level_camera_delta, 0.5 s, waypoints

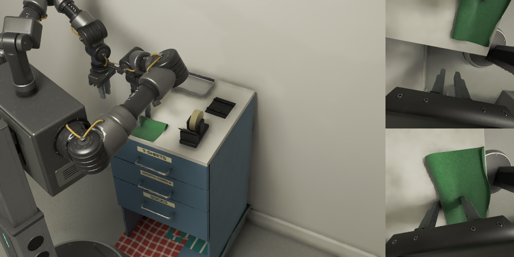R -223 1428 1556, 0 100 0, -49 0 -87, 52. L -376 1373 1650, 0 100 0, -50 0 -87, 22. Base. Camera 1441, -2 69 72, 100 2 0

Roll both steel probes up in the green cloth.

R500502500500500500498 L500500500 B500500500
